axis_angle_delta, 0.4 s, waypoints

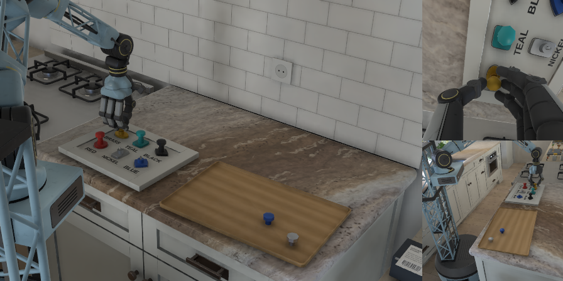R 833 98 986, -1 -1 -100, -98 21 1, 28, tips 0 -24 176, 30 15 176, 0 27 179, -30 16 176. Camera -863 -718 1913, 85 25 -47, 29 -96 2

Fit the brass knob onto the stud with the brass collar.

position: -0.1 0.0 0.1; rotation: 0.00 0.00 1.00 23.1; gripper: 3.2; thumb: 0.0 -0.2 0.0; index: 0.0 0.3 0.0; middle: 0.0 0.3 0.0; ring: 0.0 0.3 0.1
